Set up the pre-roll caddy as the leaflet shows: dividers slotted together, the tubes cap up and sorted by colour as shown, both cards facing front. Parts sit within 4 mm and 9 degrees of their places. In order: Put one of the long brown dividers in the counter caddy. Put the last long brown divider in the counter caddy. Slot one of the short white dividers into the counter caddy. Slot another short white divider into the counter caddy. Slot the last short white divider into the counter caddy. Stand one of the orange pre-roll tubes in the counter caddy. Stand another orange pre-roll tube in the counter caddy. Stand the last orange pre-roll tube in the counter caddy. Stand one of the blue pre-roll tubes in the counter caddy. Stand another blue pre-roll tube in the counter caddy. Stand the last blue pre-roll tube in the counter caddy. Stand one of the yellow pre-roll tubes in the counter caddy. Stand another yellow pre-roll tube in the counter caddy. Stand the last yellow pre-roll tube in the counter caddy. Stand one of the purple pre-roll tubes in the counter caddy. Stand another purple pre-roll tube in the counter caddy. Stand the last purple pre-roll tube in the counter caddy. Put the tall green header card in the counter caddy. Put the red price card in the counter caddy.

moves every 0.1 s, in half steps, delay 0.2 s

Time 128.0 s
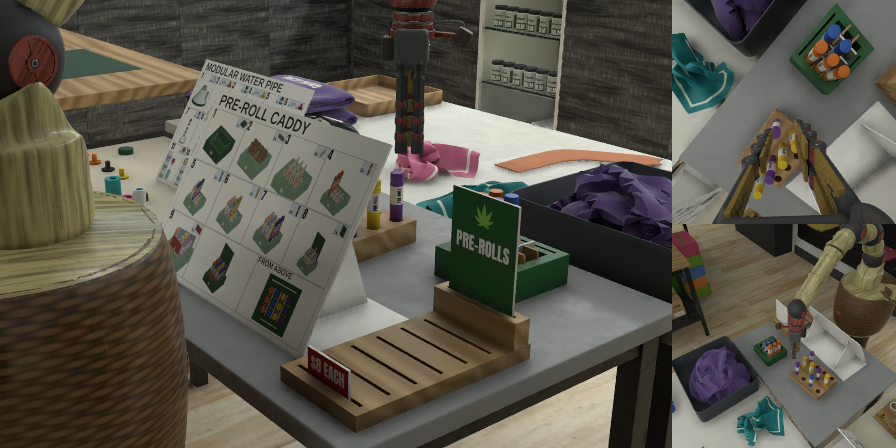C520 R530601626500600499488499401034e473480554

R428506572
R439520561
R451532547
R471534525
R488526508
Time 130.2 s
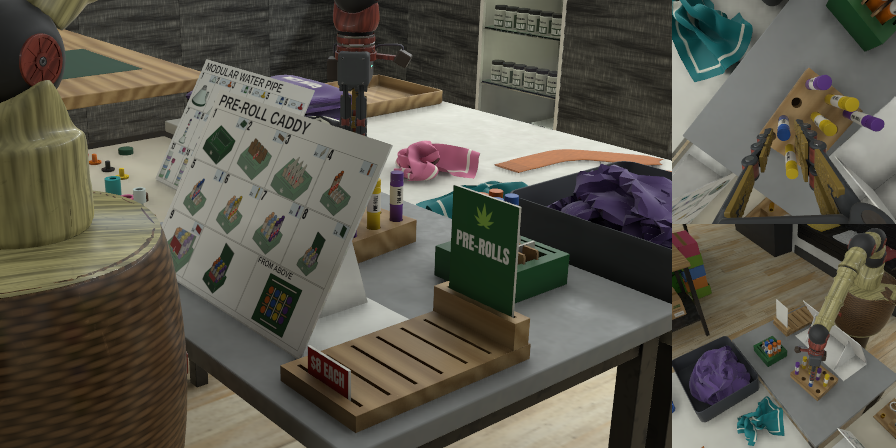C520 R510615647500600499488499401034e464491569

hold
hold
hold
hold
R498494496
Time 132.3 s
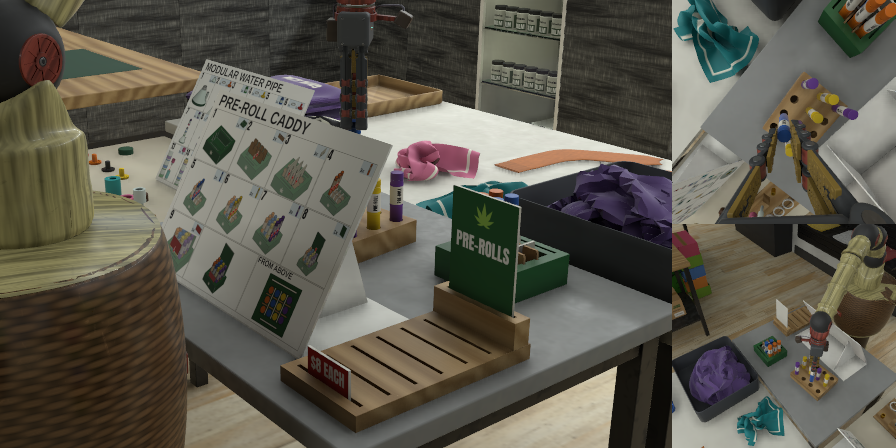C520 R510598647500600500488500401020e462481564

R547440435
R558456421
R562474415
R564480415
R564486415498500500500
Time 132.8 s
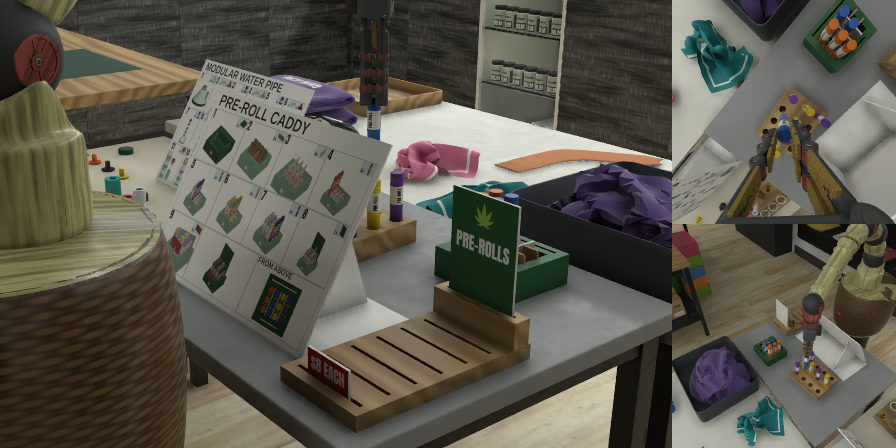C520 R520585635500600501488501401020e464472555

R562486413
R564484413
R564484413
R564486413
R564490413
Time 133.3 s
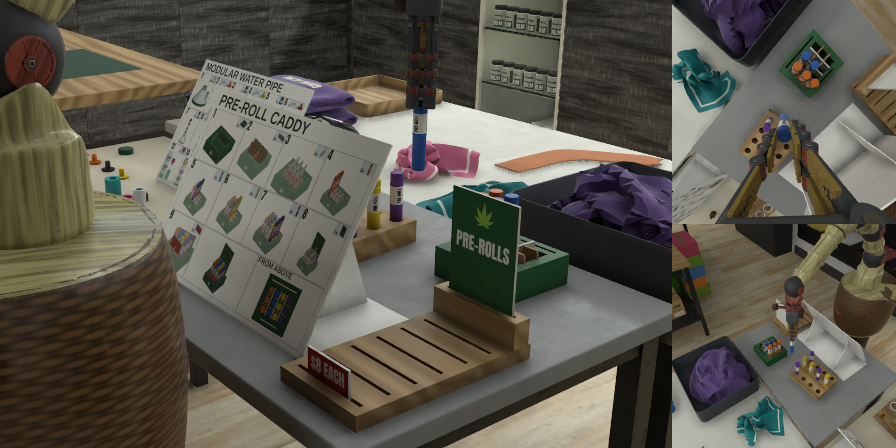C520 R537581613499600501488501401020e471467543

R562498415
R558512419
R543532439
R525550463
R510566484
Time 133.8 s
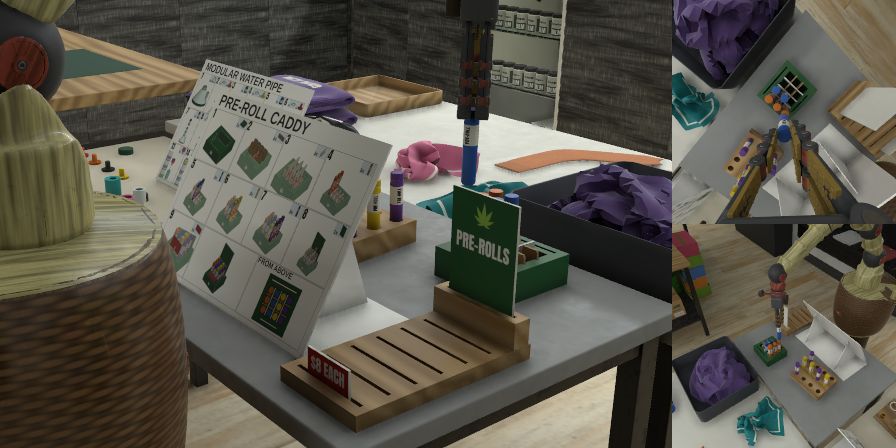C520 R553580593499600501488500401020e478467533

R500572494500500500500
R498560498
R498536498
R498516496
R498506494
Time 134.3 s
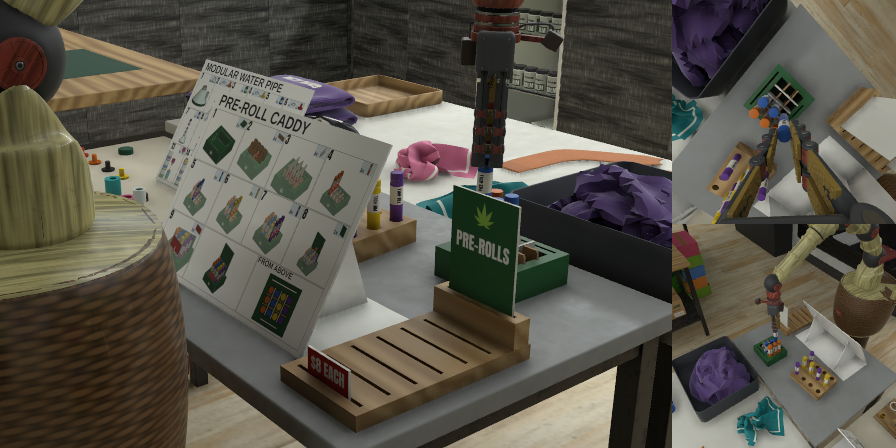C520 R558598587499600500488500401020e485474534

R498500496
hold
hold
hold
hold
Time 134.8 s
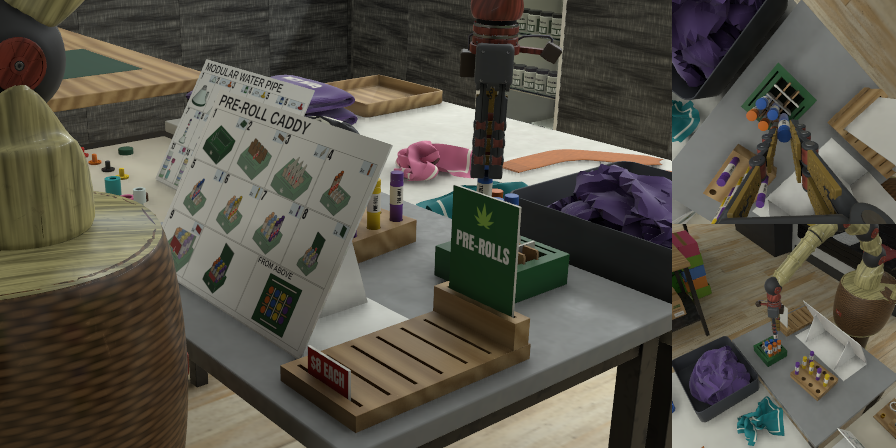C520 R558601586499600500488500401020e485475535

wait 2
R500498500498500498500
R500502502
R498508500
R498516498
R496528496
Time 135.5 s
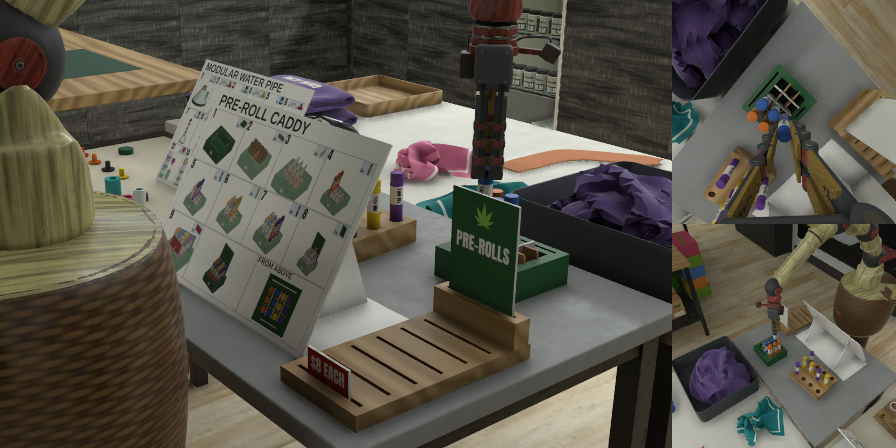C520 R558602587500600499488499401020e485476535

R496536498
R496534498
R496526498
R498518496
R498516496
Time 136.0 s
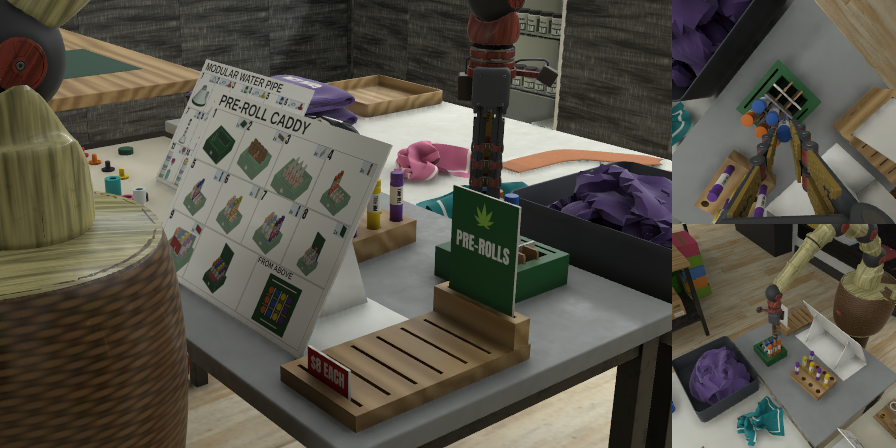C520 R558610587500600499488499401020e487479537

R498514496
R498512498
R498506498
hold
hold
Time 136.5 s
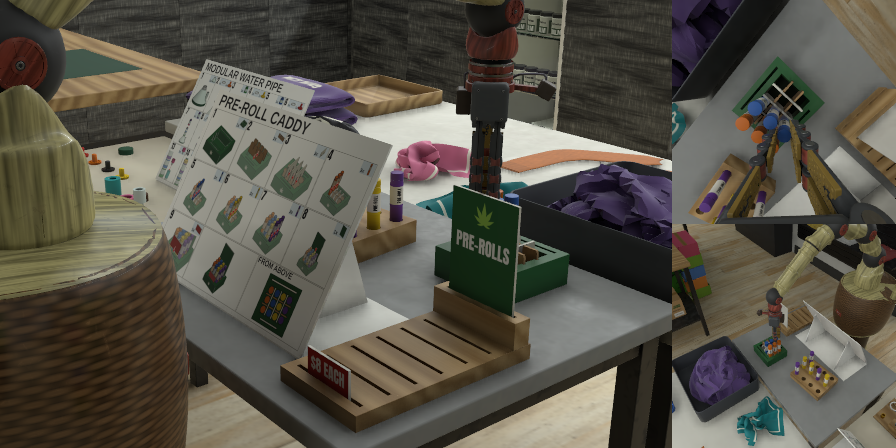C520 R557615587500600499488499401020e489482538

R498496496500500498515
R500496496500500500507
hold
hold
R498498498
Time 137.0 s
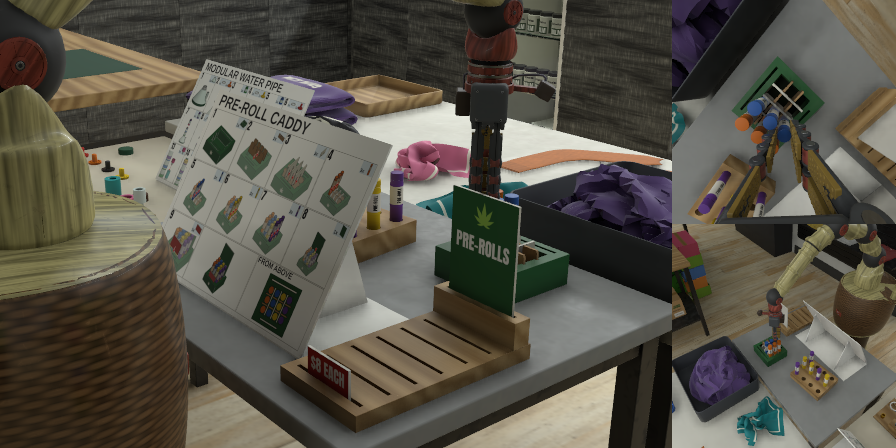C520 R557615587500600499488499401023e489482538

hold
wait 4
R498482498
R498468498500500500507
R492450504500502498500
R480442512500506500500
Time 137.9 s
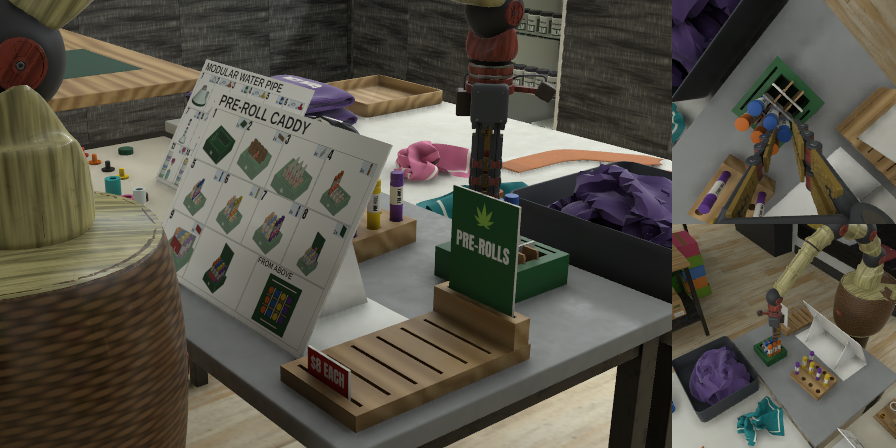C520 R557615587500600499488499401027e488482538

R459444531502510500500
R437460547500512500500
R425478558500512500500
R423488564500510500500
R421496562500508502500
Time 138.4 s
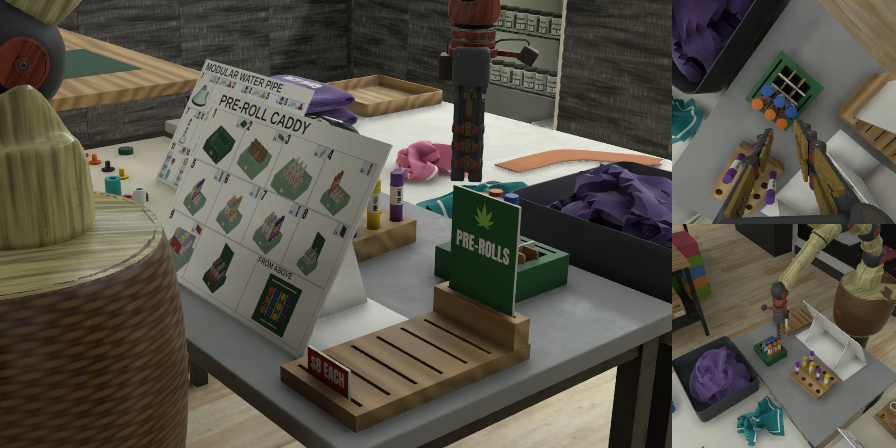C520 R549602593501600500481500402034e481474539

R421498560502508502500
R423502560502510502500
R423508558502510500500
R433522551500510500500
R449532537500510502500
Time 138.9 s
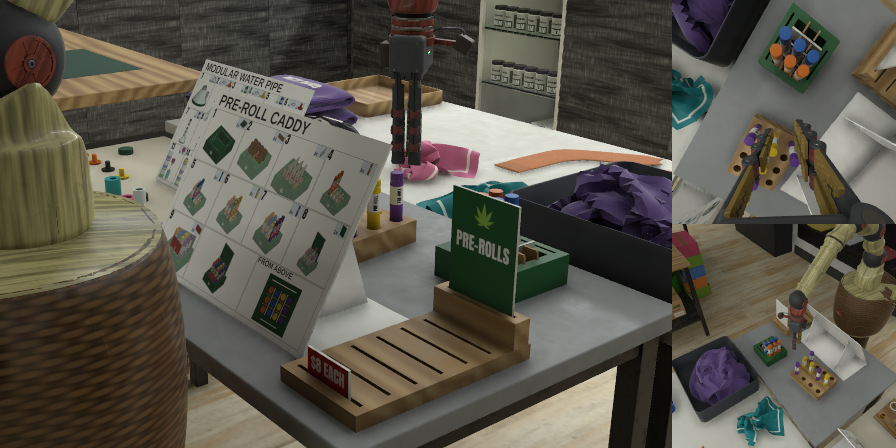C520 R529602611500600500473500404034e471472546

R472534519502508502500
R490526506
R498514496
R500504494
hold
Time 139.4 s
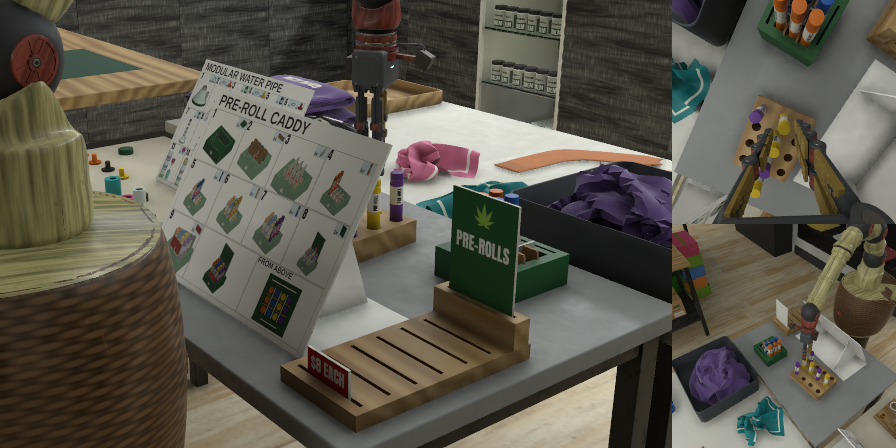C520 R518610620500600499466500406034e467476553

hold
hold
R498506498
R498516498
R498522498
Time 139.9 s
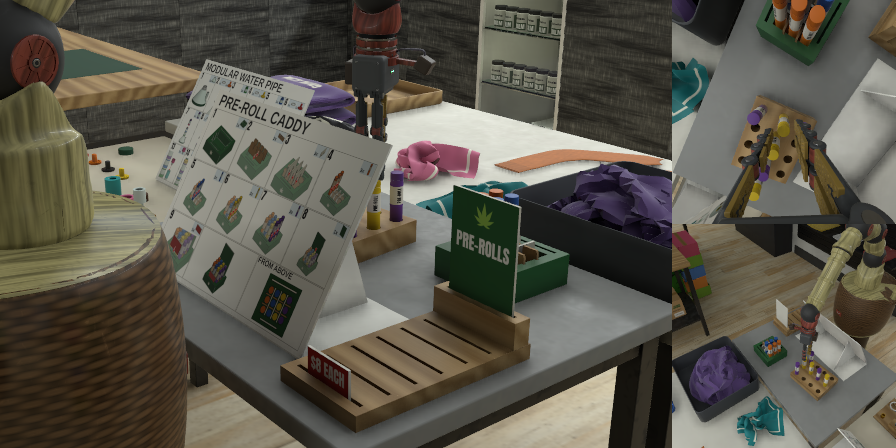C520 R518611620500600500466500406034e467476553

R500518498500500500481
R498512496
R498504496
hold
hold
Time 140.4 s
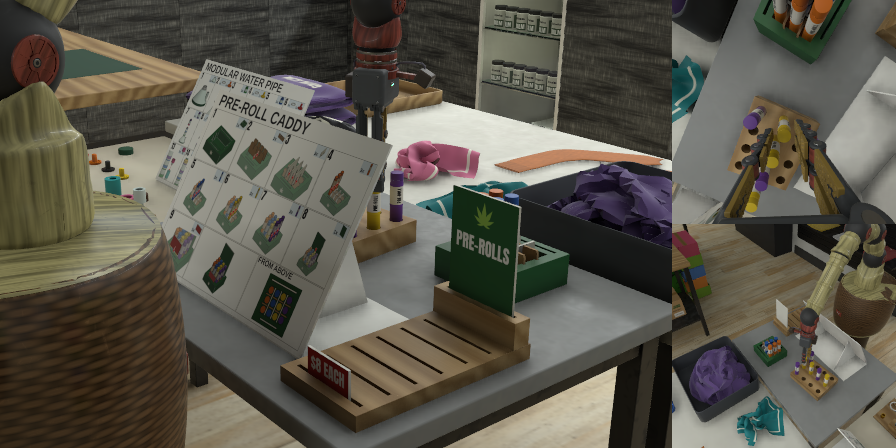C520 R518616620500600500466500406033e469479555

hold
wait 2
R500494498500500500493
R500484498500500500504
R498468496
R498444496
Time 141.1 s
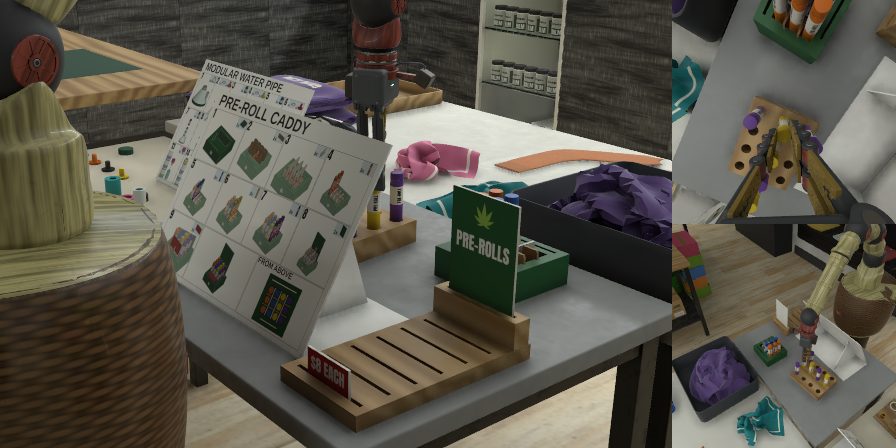C520 R518616620500600500466500406020e469479555

R498430496
R500432498
R498448496
R500466498
R500480498
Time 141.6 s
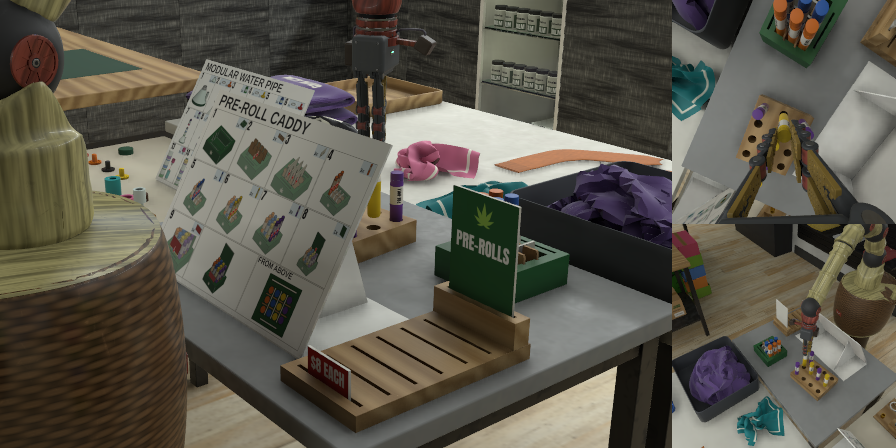C520 R518602619500600500466500406020e466472551

hold
R498494498
hold
hold
R510492490
R524486483
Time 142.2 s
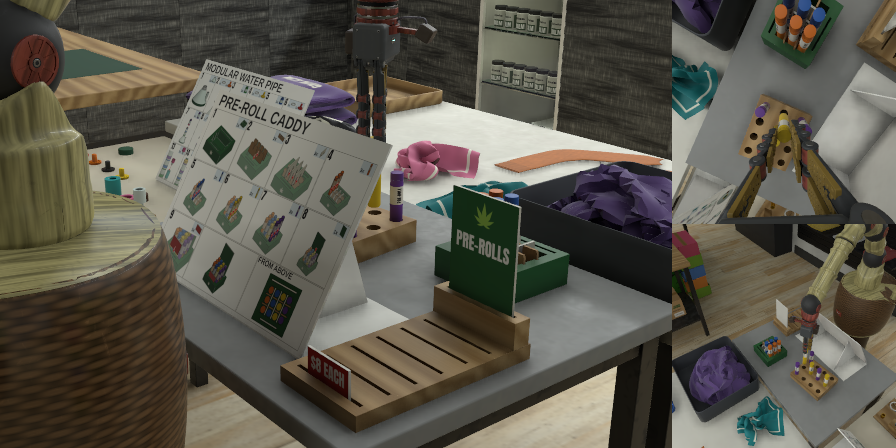C520 R518599620500600500466500406020e465471550

R547476471
R565468461
R577462456
R581460452500500498500
R583460452
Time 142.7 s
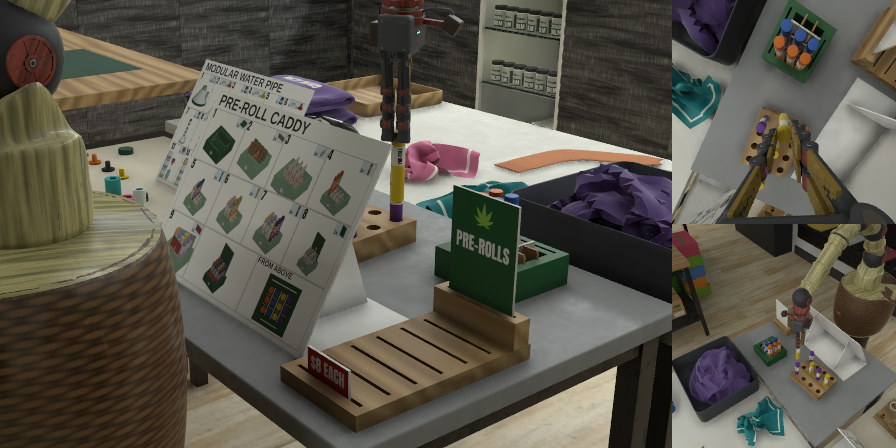C520 R529594614499600500466500406020e468470546

R583458452
R583460450
R585460450
R585464450
R585470450
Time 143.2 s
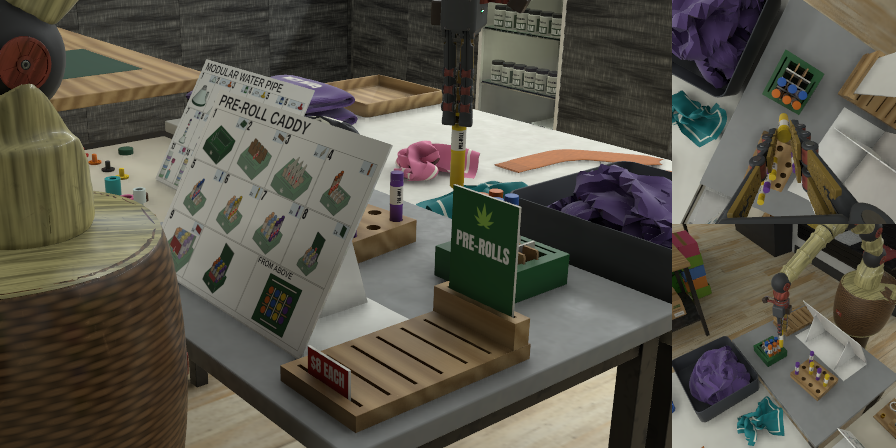C520 R552584601500600500466500406020e477470540

R579484454
R567502461500500498500
R541532475
R516558486
R500574494
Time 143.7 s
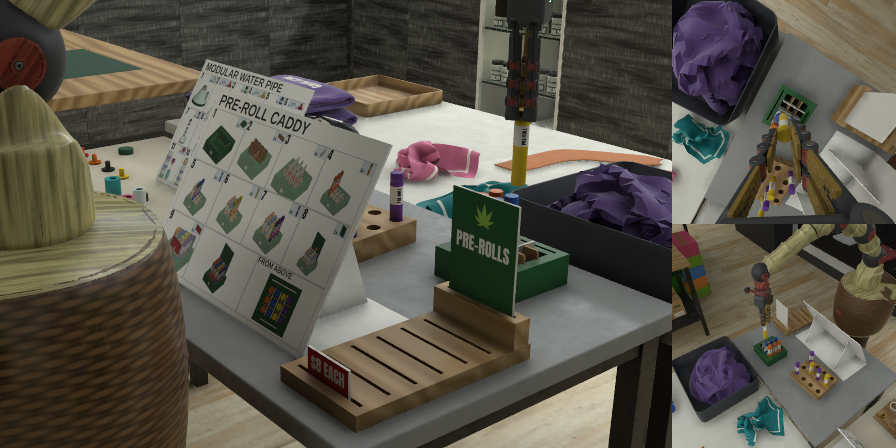C520 R572581591500600500466500406020e488476535

R498572496500500496500
R498554496
R498536496
R500514498
R498506496
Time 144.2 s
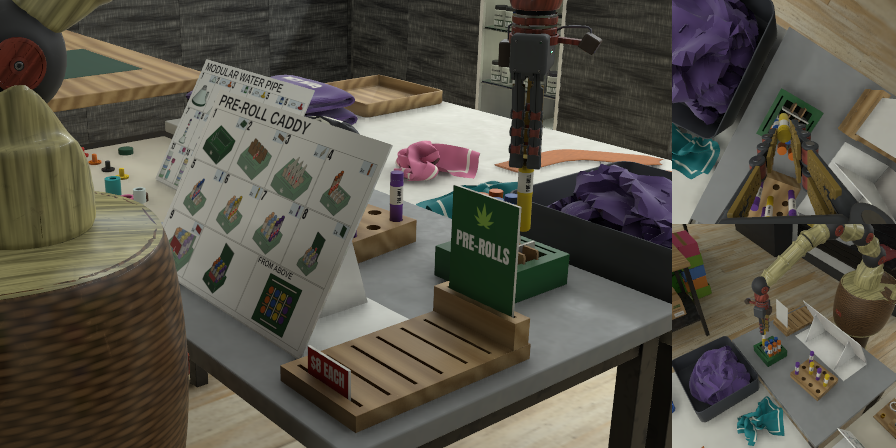C520 R573599590502600500466500406020e492483537

hold
hold
hold
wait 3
R496500500
R496506500498500500500
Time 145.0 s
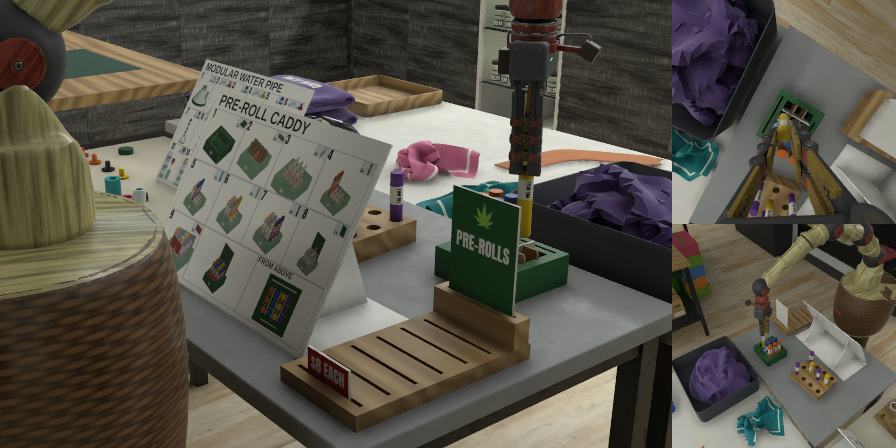C520 R573601590502600500466500406020e493484537

R496514500
R498518498
R500528496
R502538496
R500542496
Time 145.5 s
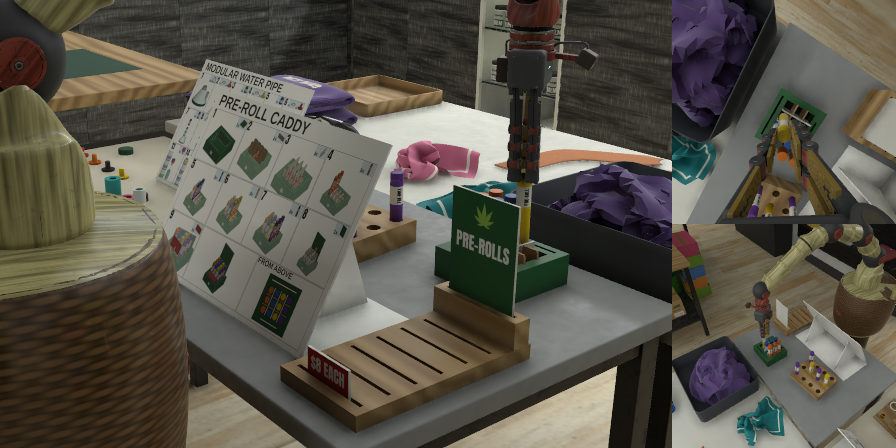C520 R573604590502600499466499406020e493486538

R498538496
R498528496
R498516498
R498504498
hold
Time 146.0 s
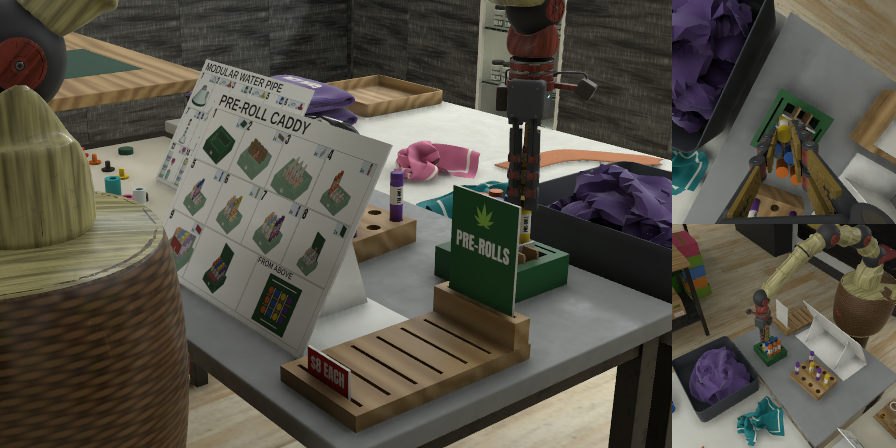C520 R573615590502600499466499406020e496492540

hold
R500498496500500500514
R500498496500500500507
hold
hold
hold
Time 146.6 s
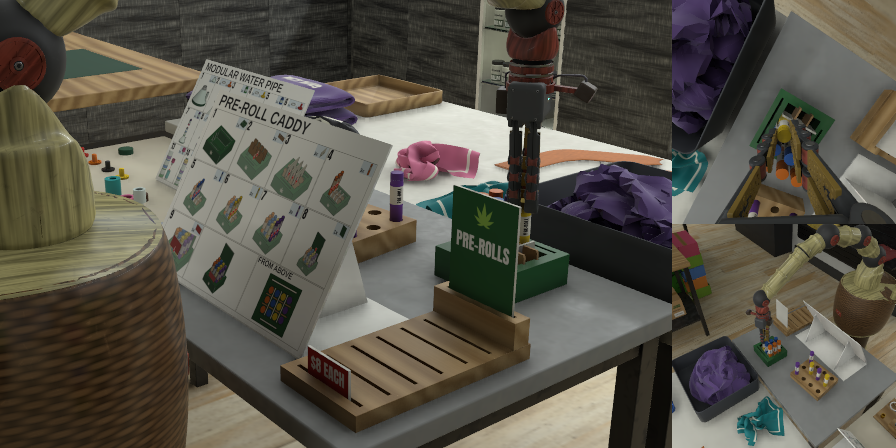C520 R574615590502600499466499406020e496492540

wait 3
R498496498
hold
hold
R498482498
R496466498500500500507
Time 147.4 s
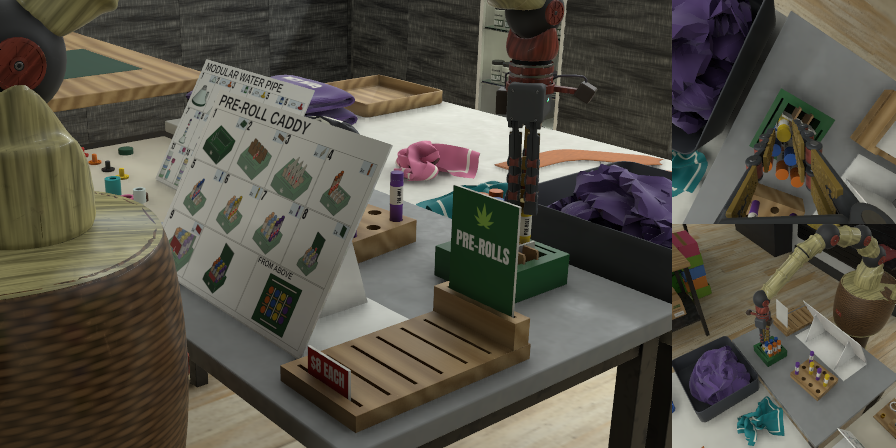C520 R573615590502600499466499406027e496492540

R490446502502498500500
R476436509500496500500
R451442525500494500500
R429456540500492502500
R415476548500492502500
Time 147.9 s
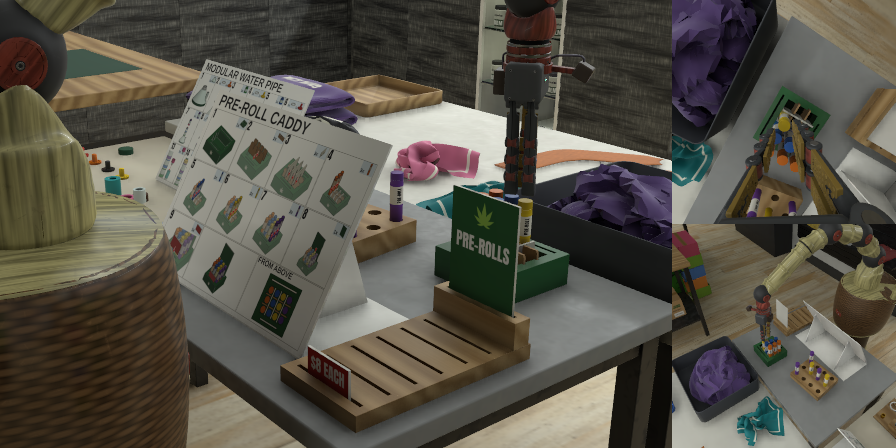C520 R571606591502600499467500406027e493486539

R413486552500492502500
R409496550500492502500
R409498550500492502500
R409496550502492502500
R409498550502492502500
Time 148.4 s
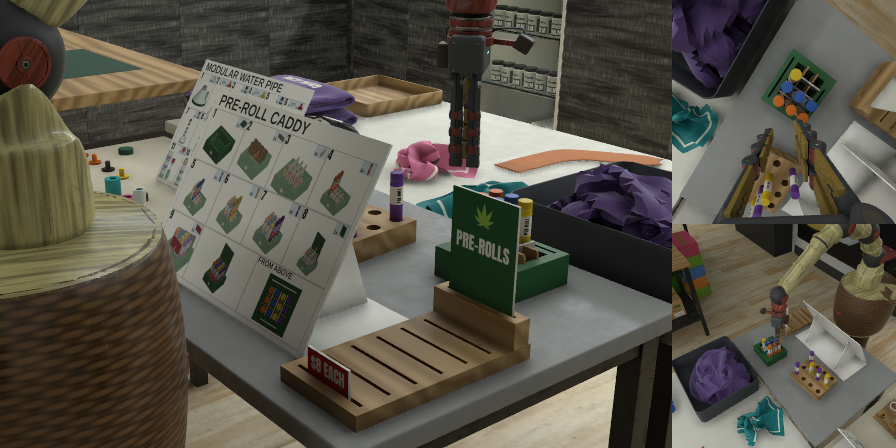C520 R550601604501600499474499403034e481478544

R409498550502492502500
R409500550500492502500
R411502552500494502500
R413510548500494502500
R425524540502492502500
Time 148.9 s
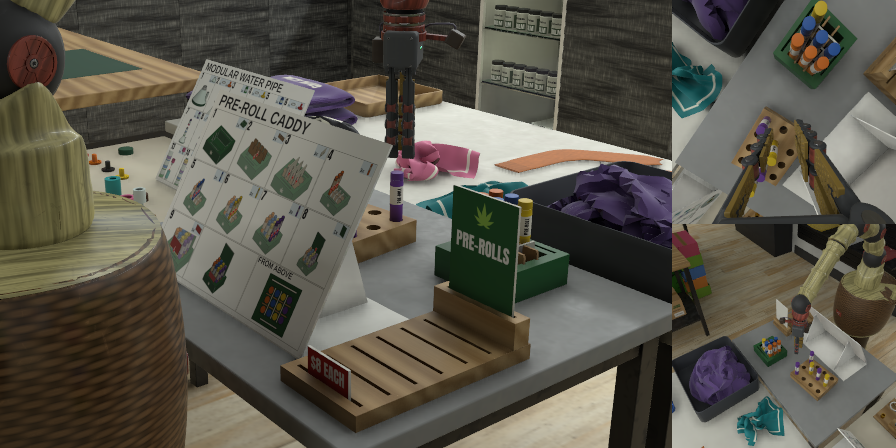C520 R526601618501600500481500402034e469474550

R441534531502492502500
R468536515
R488528504502498500500
R500514498
R500506496
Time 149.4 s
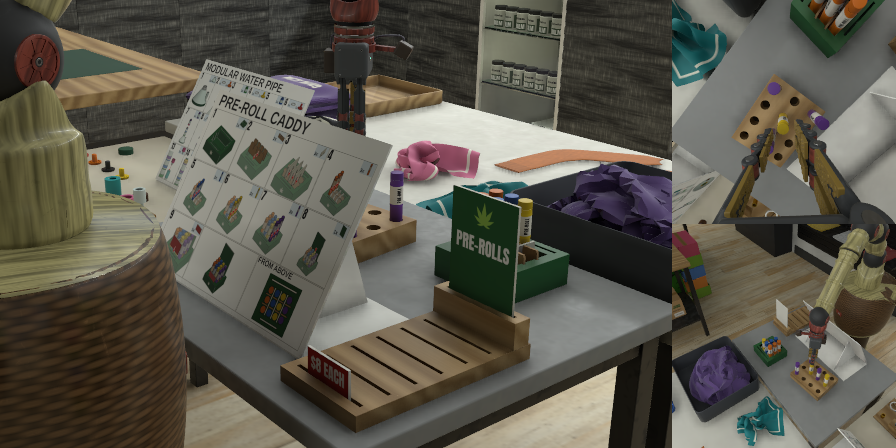C520 R509609628500600499487499401034e463477557

hold
hold
R498496498
hold
hold
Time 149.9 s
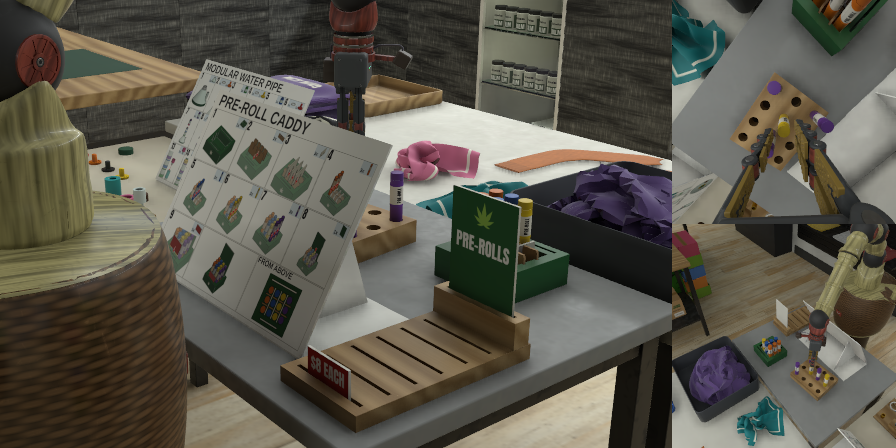C520 R509611629500600500487500401034e463478558

R498504498
R496512498
R496516498
R498514498500500500481
R500510496
hold
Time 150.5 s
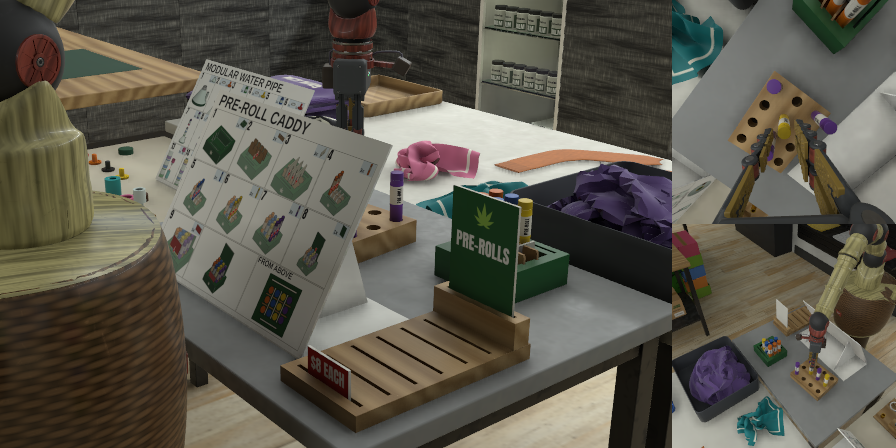C520 R509614629500600500487500401034e463480559

R498498496
hold
R498496498
hold
hold
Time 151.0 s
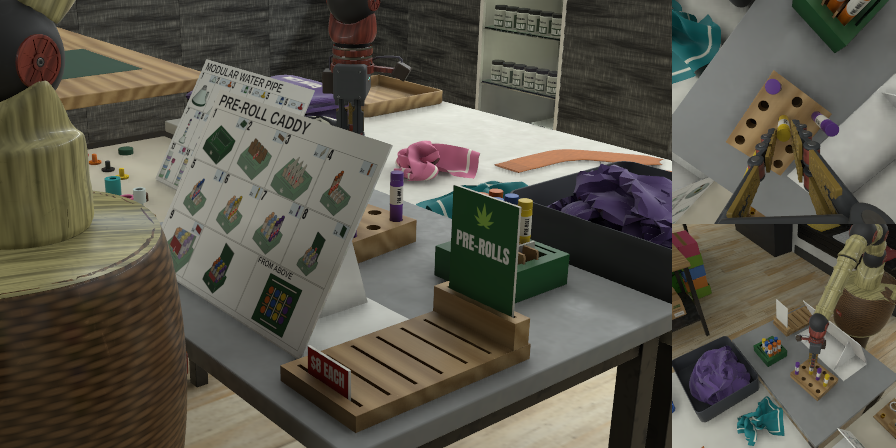C520 R509616629500600500487500401021e464481559

R500494496
R498482496500500500493
R498466496500500500504
R498444498
R498432498
R500434498
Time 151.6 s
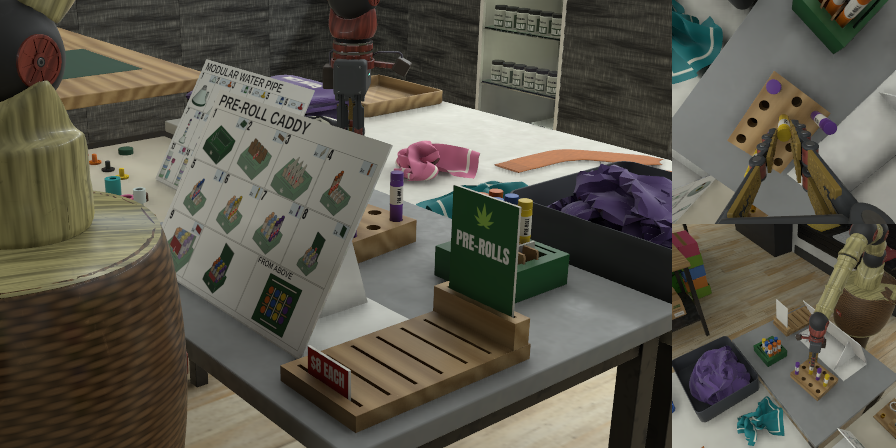C520 R509613629500600500487500401020e463479558

R500446498
R500464498
R500478498
Re506498510
hold
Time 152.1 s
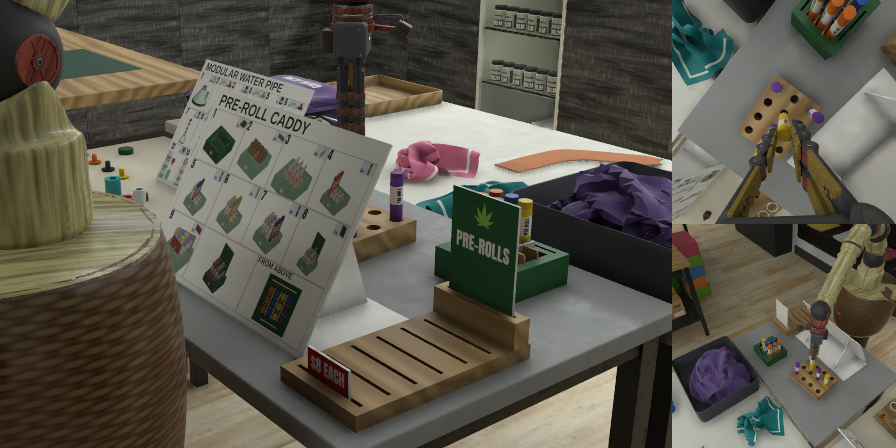C520 R509599629500600500487500401020e460472554

hold
hold
R510490488
R525484477
R549476461
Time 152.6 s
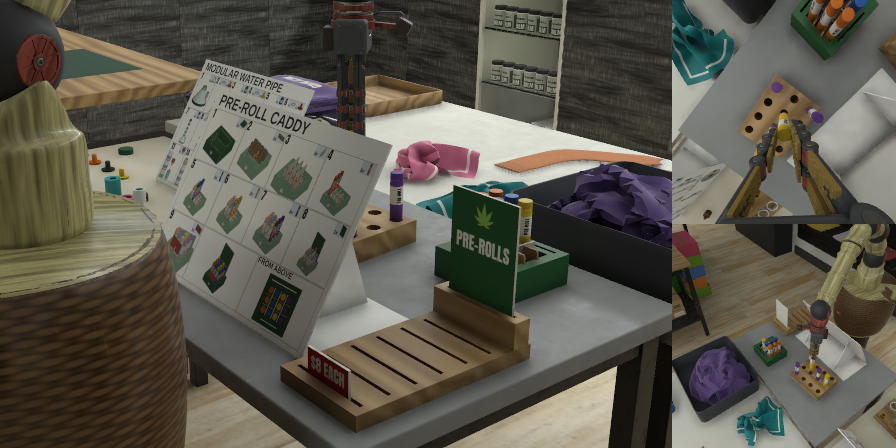C520 R509598629500600500487500401020e460471554

R569468446
R581464436
R584462434
R584464434
R584464434
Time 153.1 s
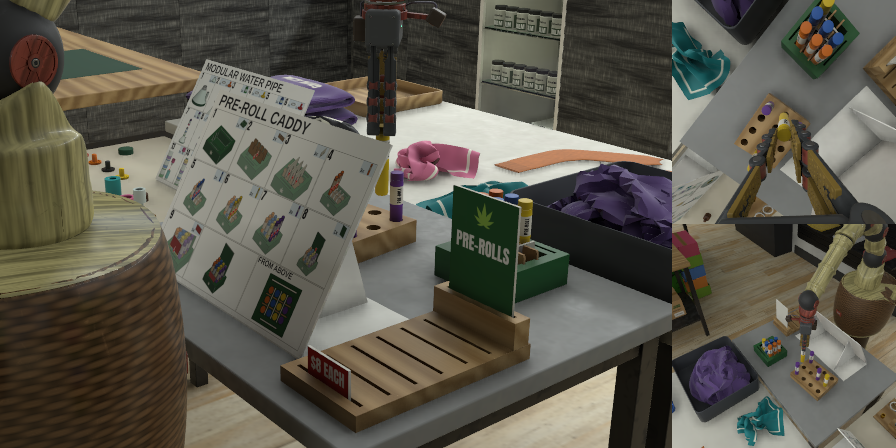C520 R523593618500600500487500401020e466469548

R584464434
R584462434500500500500
R586462434
R584468432
R584478434
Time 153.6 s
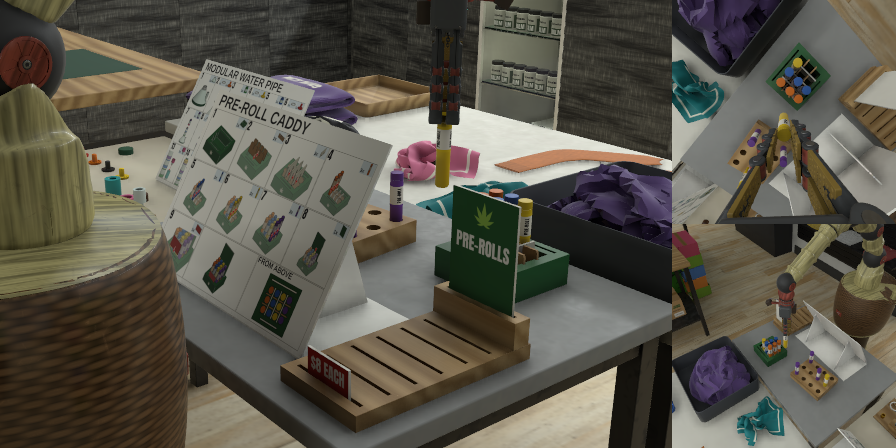C520 R546584602499600500487500401020e475468538

R577492438
R555520453
R533546473
R510572488
R500582496
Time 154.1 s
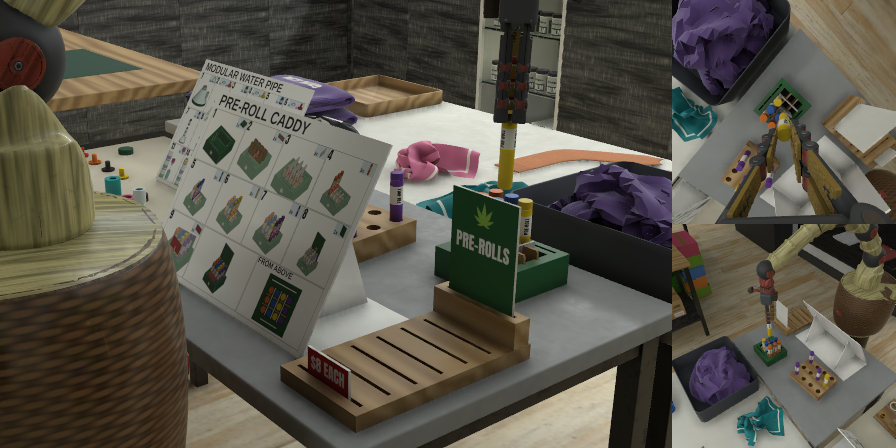C520 R566581586499600500487500401020e485471532

R496568498
R498542498
R498520496
R498508494
R498500496
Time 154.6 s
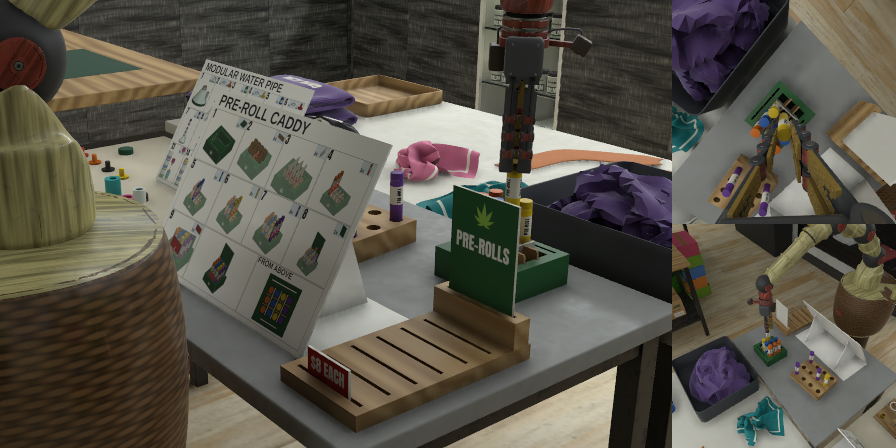C520 R568599585499600500487500401020e490479534

hold
hold
hold
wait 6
R500500500500500502500
R500504500
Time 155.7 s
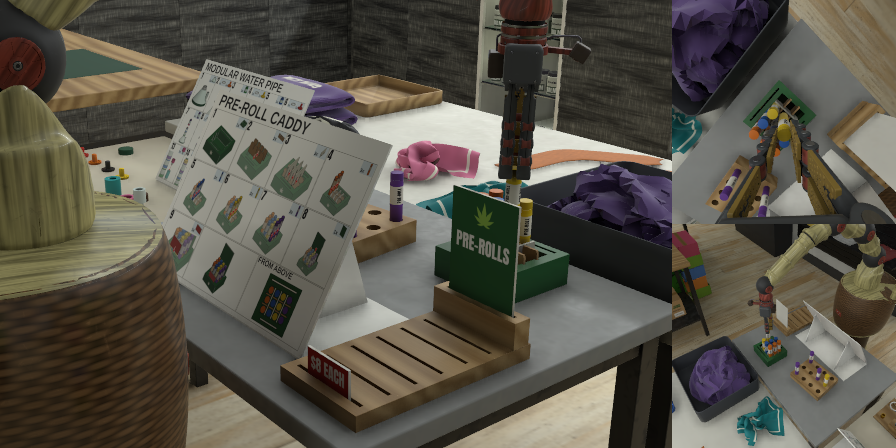C520 R568601585500600500487500401020e491480534

R500510500498500502500
R498518498
R496528496
R496536496
R498534496
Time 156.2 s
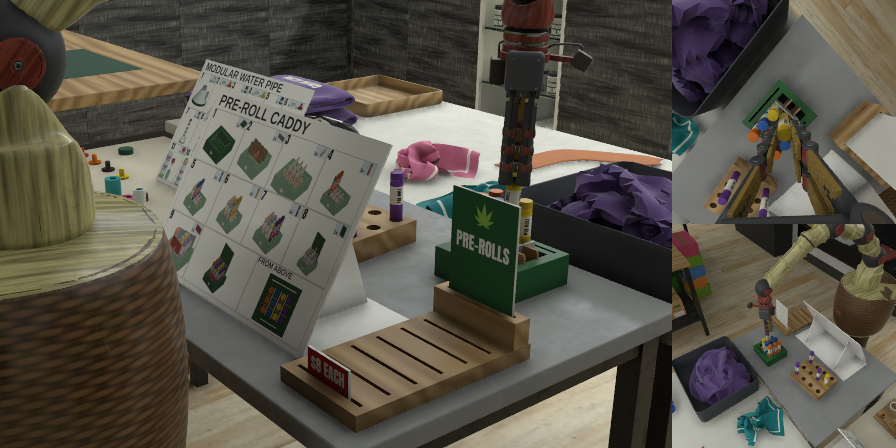C520 R568604586498600499487499401020e492482536

R500526498
R498518498
R498514496
R498512496
R498512496
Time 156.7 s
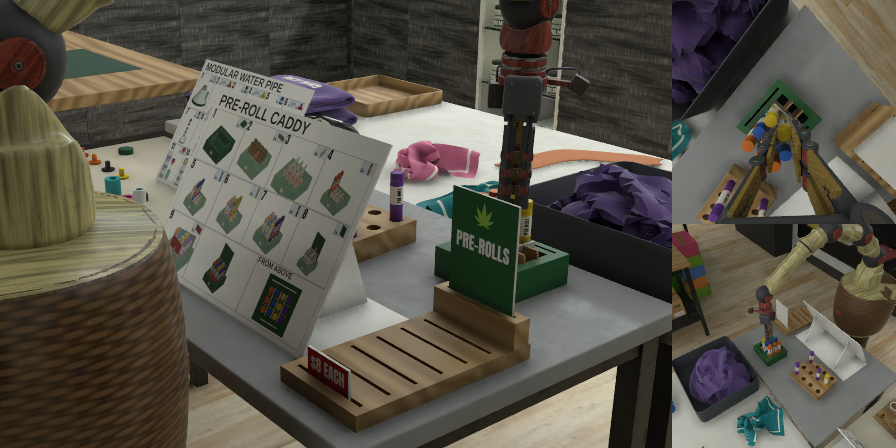C520 R568612586498600499487499401020e494487537

R498508498
hold
hold
R498498496502500500515
R498498496502500500507
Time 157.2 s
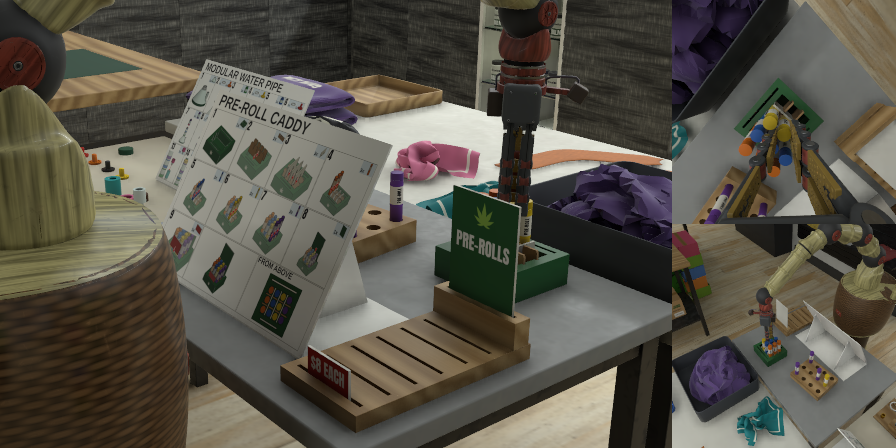C520 R568615586498600499487499401020e495488538

hold
hold
hold
hold
hold
